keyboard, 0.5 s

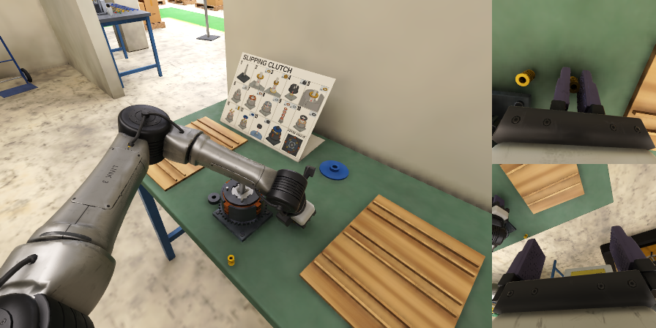R 320 174 109, 0 100 0, 51 0 -86, 94. L 141 541 407, 30 91 29, 69 0 -72, 14. Base. Camera 566, 0 65 76, 100 0 0

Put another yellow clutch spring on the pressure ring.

L> a27 r78 w5 e15 x7
